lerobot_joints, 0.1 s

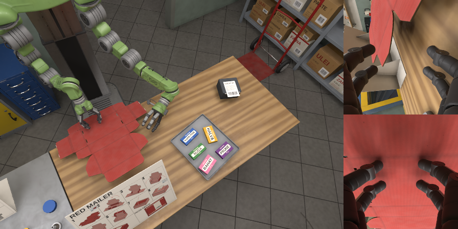R joints -25 -16 49 94 30 -118 -35, 522 -38 866, 52 6 -85, -11 99 0, 50, tips 18 -33 146, 18 33 147, -18 33 147, -18 -33 146. L joints 25 32 34 25 104 -102 -57, 714 234 922, 49 -81 -31, -13 28 -95, 75, tips 18 46 147, 18 -45 146, -18 -45 146, -18 45 147. Torso joints 624. Base. Camera 1189 82 2009, -40 25 -88, 46 89 4
{"right_j1.pos": -24.8, "right_j2.pos": -16.3, "right_j3.pos": 49.0, "right_j4.pos": 94.0, "right_j5.pos": 30.4, "right_j6.pos": -118.2, "right_j7.pos": -35.4, "right_grip.pos": 40, "right_thumb_x.pos": 18.4, "right_thumb_y.pos": -33.1, "right_thumb_z.pos": 146.5, "right_index_x.pos": 18.4, "right_index_y.pos": 33.4, "right_index_z.pos": 146.8, "right_middle_x.pos": -18.4, "right_middle_y.pos": 32.8, "right_middle_z.pos": 146.7, "right_ring_x.pos": -18.4, "right_ring_y.pos": -32.6, "right_ring_z.pos": 146.5, "left_j1.pos": 25.2, "left_j2.pos": 31.9, "left_j3.pos": 34.1, "left_j4.pos": 25.1, "left_j5.pos": 103.6, "left_j6.pos": -102.1, "left_j7.pos": -57.4, "left_grip.pos": 60, "left_thumb_x.pos": 18.5, "left_thumb_y.pos": 45.8, "left_thumb_z.pos": 146.8, "left_index_x.pos": 18.4, "left_index_y.pos": -45.4, "left_index_z.pos": 146.5, "left_middle_x.pos": -18.4, "left_middle_y.pos": -45.4, "left_middle_z.pos": 146.5, "left_ring_x.pos": -18.4, "left_ring_y.pos": 45.4, "left_ring_z.pos": 146.5, "t1.pos": 624.1, "forward.pos": 0.0, "left.pos": 0.0, "turn_left.pos": 0.0}

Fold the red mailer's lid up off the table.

{"right_j1.pos": -24.8, "right_j2.pos": -16.2, "right_j3.pos": 48.8, "right_j4.pos": 93.9, "right_j5.pos": 30.2, "right_j6.pos": -118.1, "right_j7.pos": -35.5, "right_grip.pos": 40, "right_thumb_x.pos": 18.4, "right_thumb_y.pos": -33.2, "right_thumb_z.pos": 147.0, "right_index_x.pos": 18.4, "right_index_y.pos": 32.7, "right_index_z.pos": 146.5, "right_middle_x.pos": -18.4, "right_middle_y.pos": 33.1, "right_middle_z.pos": 146.7, "right_ring_x.pos": -18.4, "right_ring_y.pos": -32.9, "right_ring_z.pos": 146.5, "left_j1.pos": 21.4, "left_j2.pos": 31.4, "left_j3.pos": 33.9, "left_j4.pos": 26.2, "left_j5.pos": 101.1, "left_j6.pos": -97.3, "left_j7.pos": -57.7, "left_grip.pos": 60, "left_thumb_x.pos": 18.5, "left_thumb_y.pos": 45.7, "left_thumb_z.pos": 146.8, "left_index_x.pos": 18.4, "left_index_y.pos": -45.7, "left_index_z.pos": 146.5, "left_middle_x.pos": -18.4, "left_middle_y.pos": -45.7, "left_middle_z.pos": 146.5, "left_ring_x.pos": -18.4, "left_ring_y.pos": 45.8, "left_ring_z.pos": 146.5, "t1.pos": 624.0, "forward.pos": 0.0, "left.pos": 0.1, "turn_left.pos": 0.0}
